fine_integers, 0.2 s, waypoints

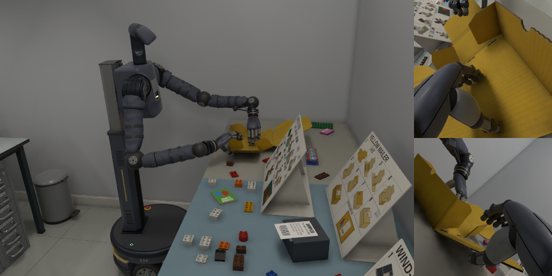R 536 -166 64, 71 37 -60, 38 52 77, 67, tips 15 6 125, 21 88 126, 4 88 125, -12 88 121, -27 90 109. L 624 32 16, 3 -2 -100, 4 100 -2, 93, tips 15 7 124, 21 -100 125, 4 -101 125, -13 -101 122, -27 -99 105. Base. Camera 549 -1775 726, -9 93 -36, 100 8 -5
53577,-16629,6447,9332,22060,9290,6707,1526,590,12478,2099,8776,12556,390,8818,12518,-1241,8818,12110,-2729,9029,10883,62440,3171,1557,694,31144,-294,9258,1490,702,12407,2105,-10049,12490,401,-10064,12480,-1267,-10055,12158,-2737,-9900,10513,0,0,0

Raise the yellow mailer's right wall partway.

53895,-16050,7750,7623,22665,9362,6718,1529,577,12478,2096,8791,12556,393,8832,12520,-1238,8832,12111,-2800,8946,10868,62363,3276,-1409,572,31458,-32,7803,1389,-891,12610,2102,-9952,12589,42,-10889,12627,-1262,-10106,12153,-2756,-10062,10484,8,-1,4
